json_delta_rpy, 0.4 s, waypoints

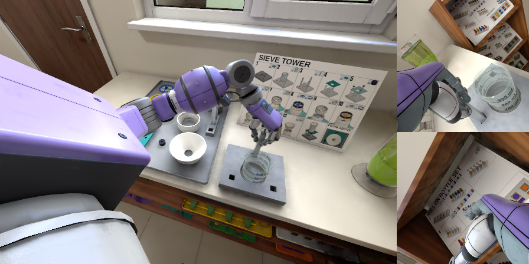R 264 -315 94, 98 21 0, 21 -98 0, 96, tips 15 -12 123, 21 106 124, 4 106 125, -13 107 122. L 514 183 115, 5 -6 -100, -27 96 -7, 7, tips 15 -34 124, 23 -54 124, 6 -59 125, -10 -43 55. Base. Head 50 46. Camera 149 61 498, 45 53 -72, 76 -65 0

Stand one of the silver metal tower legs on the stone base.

{"right": {"position": {"x": 0.2, "y": 0.1, "z": 0.0}, "thumb": {"thumb_x": 0.0, "thumb_y": 0.1, "thumb_z": 0.0}, "index": {"index_x": 0.0, "index_y": -0.1, "index_z": 0.0}, "middle": {"middle_x": 0.0, "middle_y": -0.1, "middle_z": 0.0}, "ring": {"ring_x": 0.0, "ring_y": -0.1, "ring_z": 0.0}}, "left": {"position": {"x": -0.2, "y": 0.3, "z": -1.6}, "rotation": {"roll": 0.1, "pitch": 0.1, "yaw": 0.0}, "grip": 0.12, "thumb": {"thumb_x": 0.2, "thumb_y": 2.5, "thumb_z": 0.2}, "index": {"index_x": 0.1, "index_y": -2.2, "index_z": 0.2}, "middle": {"middle_x": 0.1, "middle_y": -2.5, "middle_z": 0.1}, "ring": {"ring_x": 0.0, "ring_y": 0.5, "ring_z": 0.7}}}
